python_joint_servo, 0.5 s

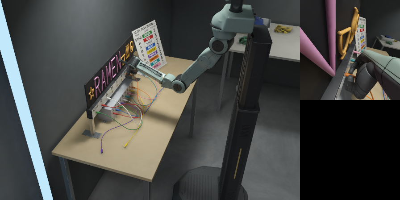R joints 20 27 79 -37 -78 91, 685 -348 1010, 41 -14 -90, -24 -97 4, 0, tips 21 42 129, 25 66 132, 8 54 76, -14 52 68. Torso joints 774. Base. Camera 230 1709 2305, 11 -80 -59, -99 -14 0
arm.servo_j([0.355, 0.477, 1.375, -0.641, -1.366, 1.580])
arm.gripper.move(0.000)
arm.move_thumb(0.021, 0.042, 0.129)
arm.move_index(0.025, 0.066, 0.132)
arm.move_middle(0.008, 0.054, 0.076)
arm.move_ring(-0.014, 0.052, 0.068)
torso.move(0.774)
base.move(0.000, 0.000, 0.000)

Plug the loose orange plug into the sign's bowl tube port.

arm.servo_j([0.356, 0.478, 1.374, -0.641, -1.363, 1.579])
arm.move_thumb(0.021, 0.041, 0.129)
arm.move_index(0.025, 0.067, 0.132)
arm.move_middle(0.008, 0.054, 0.077)
arm.move_ring(-0.013, 0.052, 0.068)
